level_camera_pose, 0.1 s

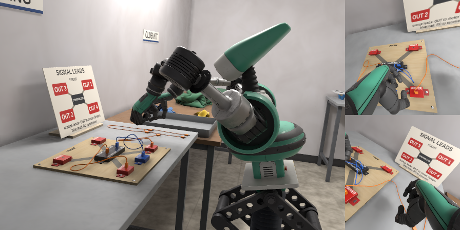R -58 318 1550, -11 96 -25, -99 -9 8, 14, tips 17 28 107, 17 70 108, 6 43 75, -10 40 66, -22 39 59. L -78 297 1338, 27 92 30, 92 -33 19, 12, tips 17 -28 106, 17 -66 108, 6 -44 74, -10 -40 66, -21 -39 60. Base. Camera 419, 1 19 98, 100 -8 0
R486580637489596475401491508014t500500500i500500500m500500500r500500500l500500500 L481574585527592530592467519012t500500500i500500500m500500500r500500500l500500500 B500500500

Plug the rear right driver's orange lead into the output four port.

R484580644490598481403495523013t500498499i501496498r500501499l500501500 L478572584532588537586457528012i500500501m500500501
